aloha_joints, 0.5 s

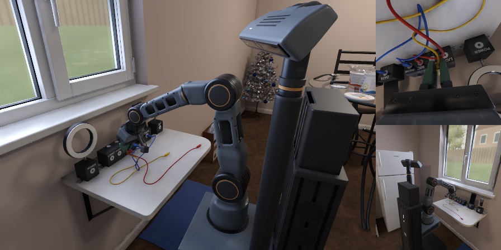R joints 3 3 115 -1 33 11, 518 -26 106, 48 -3 -87, 22 97 8, 10. Torso joints 249. Base. Camera -34 656 578, 34 -85 -40, -93 -37 1
[0.054, 0.050, 2.003, -0.010, 0.581, 0.193, 0.11, 0.249, 0.000, 0.000, 0.000]

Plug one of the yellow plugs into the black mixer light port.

[0.026, 0.066, 1.969, 0.004, 0.612, 0.071, 0.00, 0.249, 0.000, 0.000, 0.000]
